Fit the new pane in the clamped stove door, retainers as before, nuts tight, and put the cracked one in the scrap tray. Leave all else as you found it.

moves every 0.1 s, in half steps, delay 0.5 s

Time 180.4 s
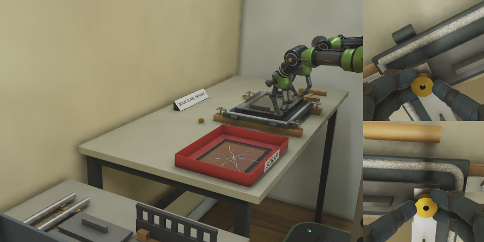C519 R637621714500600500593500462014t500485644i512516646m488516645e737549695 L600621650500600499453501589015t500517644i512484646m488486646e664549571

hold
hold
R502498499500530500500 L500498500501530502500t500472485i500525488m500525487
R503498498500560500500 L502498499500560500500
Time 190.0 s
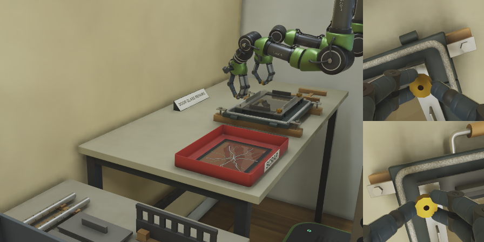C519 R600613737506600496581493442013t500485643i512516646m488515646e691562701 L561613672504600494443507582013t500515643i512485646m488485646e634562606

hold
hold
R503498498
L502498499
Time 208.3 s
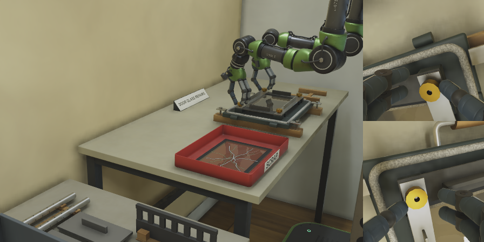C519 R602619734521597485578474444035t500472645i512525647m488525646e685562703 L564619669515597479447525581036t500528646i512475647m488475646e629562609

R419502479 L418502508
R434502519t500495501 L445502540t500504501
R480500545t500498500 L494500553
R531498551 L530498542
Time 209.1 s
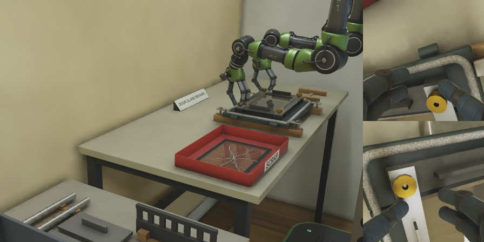C519 R599619729521597485578474444034t500474645i512525647m488525646e686562703 L559619666515597479447525581034t500526646i512475647m488475646e630562609

R476500430
R443500441 Lt500496499
R421500478t500496501
R438500517t500493502
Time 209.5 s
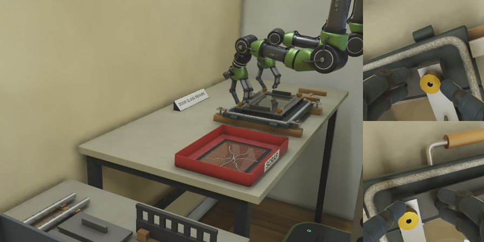C519 R609619736521597485579474444036t500472645i512525647m488525646e690562701 L564618670514597479447525581036t500528646i512475647m488475646e629562609

R481500542t500496501 Lt500496499
R530498550t500499500
R563498550 Lt500497500
R570498530 Lt500497500
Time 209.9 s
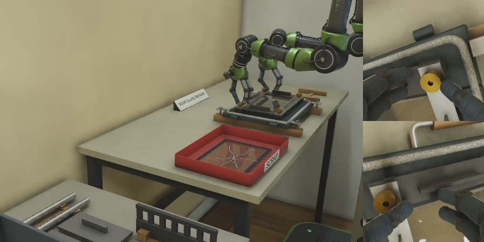C519 R606619727521597485578475443029t500478645i512525647m488525646e692562701 L564619670514597479447525581036t500528646i512475647m488475646e629562610

R562500490t500505499
R527500451
R481498430t500501500
R443498441
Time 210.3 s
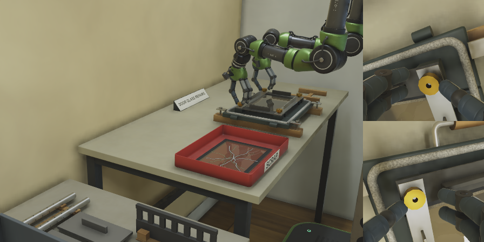C519 R602619734521597485579474444036t500471646i512525647m488525646e686562703 L563619670515597479447525581034t500526645i512475647m488475646e629562610

R419500474 Lt500495499
R432502515t500493502
R476500545t500494501
R512500547502498503500t500498500 L503500498504500502500t500495499
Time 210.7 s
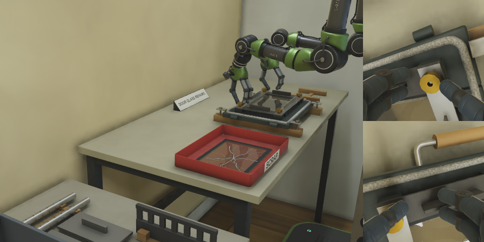C519 R611619732521597485578474443032t500476645i512525647m488525646e694562700 L564619670514597479447525581035t500527646i512475647m488475646e629562609

R521500531508498514500 L504502500512498509500
R513504513514496519500t500501500 L504504500518496515500
R504506502517496525500 L502506499524496516500
R498508501517494525500t500508500i500494500m500495500 L500508500524496516500t500499500i500505500m500507500
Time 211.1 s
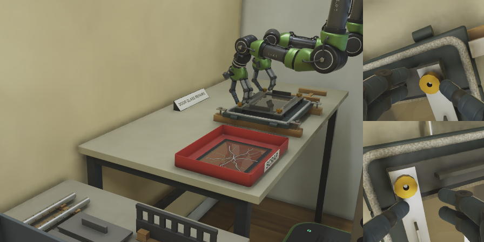C519 R599619729521597485578474444034t500474646i512525647m488525646e686562703 L563619670515597479447525581034t500526646i512475647m488475646e629562610

R496506500516494523500t500510500 L498508501524496516500t500501500m500510500
R497506502513496518500t500505500 L498508504517496513500i500505500m500504500
R498504501507500512500t500505500i500494500m500495500 L499504503511498507500i500505500m500505500
Rt500500499m500495500 L501500502505500504500i500505500
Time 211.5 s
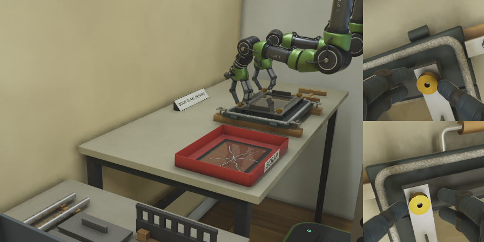C519 R601620735514599490581483444035t500473646i512525647m488525646e689562702 L564619671509599486444517581032t500524645i512475647m488475646e632562607

R503500501501502502500t500503499i500498499m500499500 Lt500492498i500505498m500506498
R502498499500502500500t500511496i500492497m500493498 L500498500501502502500t500480493i500513495m500514495
Rt500514494i500489495m500491496 Lt500469485i500521490m500523489
Rt500517493i500487495m500488495 Lt500470483i500523488m500526487
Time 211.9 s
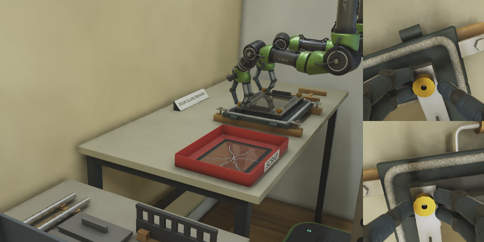C519 R600621735501600500584499445021t500481646i512519647m488520646e697561699 L563621671501600500442501581027t500525645i512481647m488482646e639561602

Rt500516493i500486495m500488495 Lt500471484i500525488m500528486
Rt500517493i500485494m500487495 Lt500472485
Li500524489
Rt500518492i500484494m500487495
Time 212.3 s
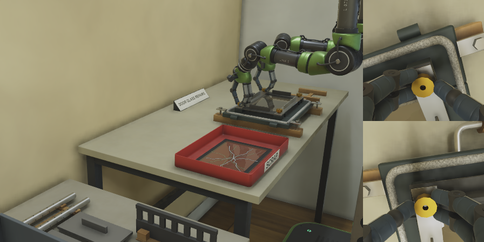C519 R600621735500600500583500444016t500484645i512517646m488517646e697561699 L563621671500600500442500582017t500518644i512485645m488484646e639561601

R502498499500504500500t500521490i500482493m500484494 L503496501500506500500
R503498498500536500500t500522489i500481492m500483493 L503496501500538500500
R503498498500574500500t500523489i500480492m500482493 L504496500500576500500
R503498498500608500500i500481492m500483493 L504498500501608502500
R504498500500626500500m500484493 L504498500503624501500
R503498498500500500500t500522489i500483493m500485494 L503498498500500500500
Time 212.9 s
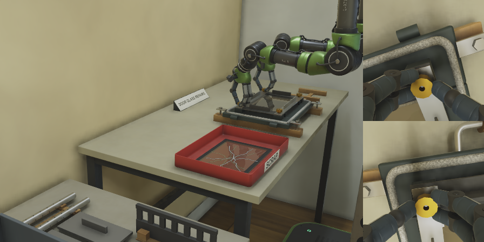C519 R600621735500600500583500444014t500485644i512516646m488516646e697561699 L563621671500600500442500582014t500517643i512486645m488484646e639561601

hold
hold
hold
L502498499
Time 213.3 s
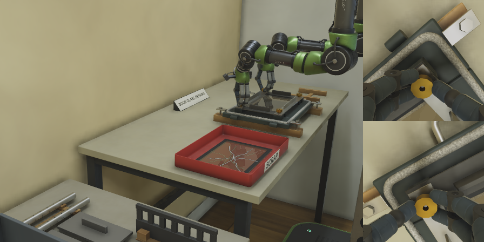C519 R601621735501600499551499414013t500485644i512515646m488515645e694562700 L563621672500600499484501599014t500517643i512486645m488485646e637562604

R502498499500500500500
hold
hold
hold
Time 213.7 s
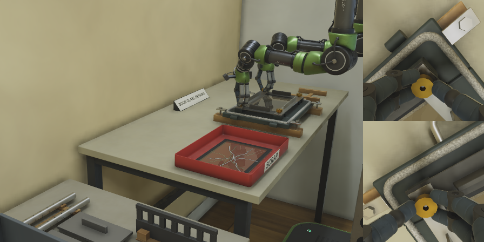C519 R601621735501600499558499419013t500485644i512516646m488515645e694562700 L563621671501600499476502597014t500517643i512488645m488485646e636562604

hold
Rt500512495i500490496m500492497 L503498498501536502500
R503498498t500501500i500499500m500499500 L503498498501572502500
R503498498501498502500t500499500i500501500m500501500 L504498500503598501500
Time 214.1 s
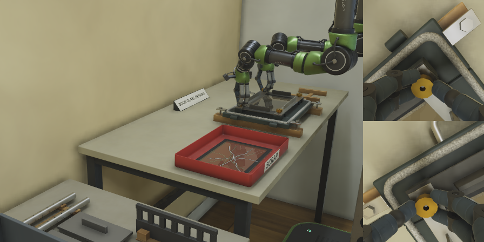C519 R600621735501600499558499418013t500485644i512516646m488515645e694562700 L563621671501600499476501597013t500517643i512488645m488485646e637562604

R503496498t500497500i500502500m500502500 L506498499502604499500
R503484498503498501500t500497500i500503500m500504500 L506498499502608499500
R502498499500500500500t500493500i500507500m500508500 L503498498500478500500
Rt500491501i500508500m500510500 Li500517491m500529485
R503506498i500506500
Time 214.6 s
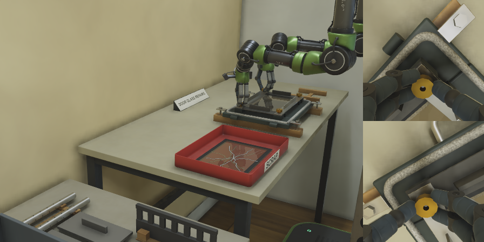C519 R600621735501600499558499418015t500484644i512517646m488516646e694562700 L563621671500600499493501600014t500517643i512487645m488485646e635562605

Rm500504501 Li500513493m500531484
hold
L502498499500500500500
hold
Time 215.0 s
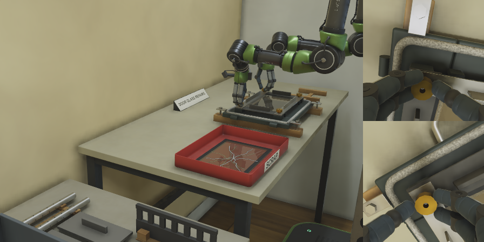C519 R600620735500600500558500419023t500480645i512521647m488520646e695562700 L562621672499600499538502592012t500517643i512492644m488485646e629562609

Lt500473486i500511494
hold
L502498499500500500500
hold
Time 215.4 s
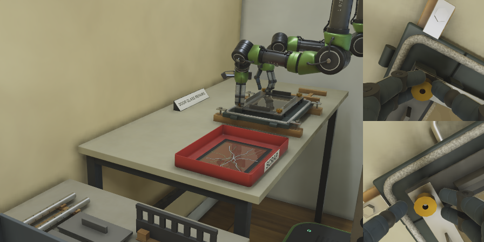C519 R600621735500600499558499419037t500473645i512526647m488527647e695562700 L562621672499600499515501599011t500516643i512494643m488484646e632562607

hold
hold
Lt500477489i500509496m500528487
Lt500490496i500504498m500512495
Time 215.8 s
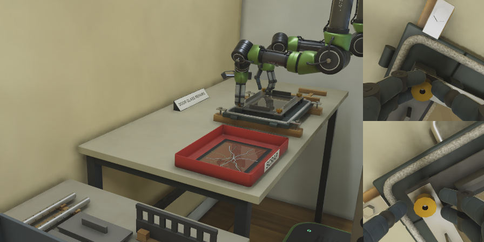C519 R601621735500600499558499419037t500473645i512526647m488527647e695562700 L562621672499600499516501599011t500516643i512494643m488484646e632562607

Lt500501500i500499500m500499500
Lt500502500i500498500m500498500
Lt500503500i500497500m500498500
Lt500503500i500496500m500497500
Lt500509501i500485501m500492500
Lt500508502i500480502
Lt500505502i500479502m500495500
Li500491502
Lt500501501i500499501
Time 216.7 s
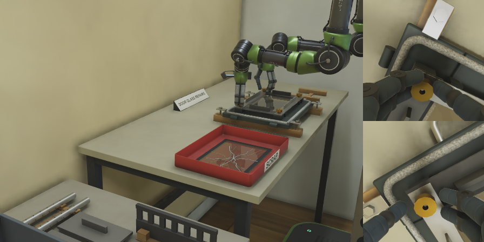C519 R601621735500600499558499419037t500473645i512526647m488527647e695562700 L562621672499600499516501599016t500519643i512492644m488481646e632562607

hold
hold
R502494499 L504494500500498500500
R502486499t500497500i500502500m500502500 L508486498t500503500i500497500m500497500
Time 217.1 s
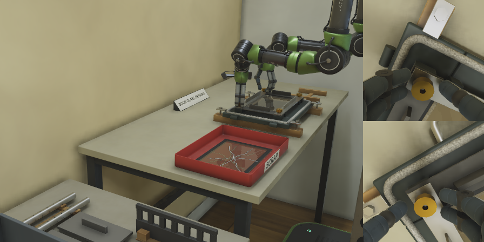C519 R601621735500600499558499419037t500473645i512526647m488527647e695562700 L562621672499600499516501599035t500527644i512475645m488474646e632562607

R505472501t500496500i500504500m500503500 L508470493500496500500m500496500
R512458504t500498500i500502500m500502500 L504456488500494500500m500497500
R527446514500504500500t500493500i500507500m500507500 L500444469500484500500t500507500i500493500m500493500
R548442525500506500500i500506500 L500440446500476500500
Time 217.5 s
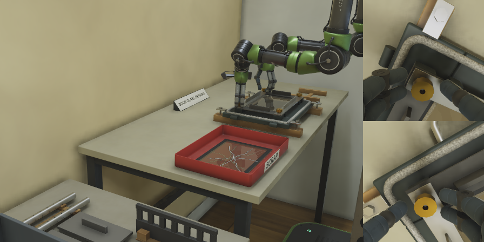C519 R601621735500600499558499419037t500473645i512526647m488527647e694562700 L562621672499600499516501599037t500528645i512473646m488474646e632562607

R570444539500508500500 L502444419502464499500
R588448549500508500500 L501448401502454499500
R599452555502510499500 L503452389500448500500
R600454557502510499500 L501454385500448500500
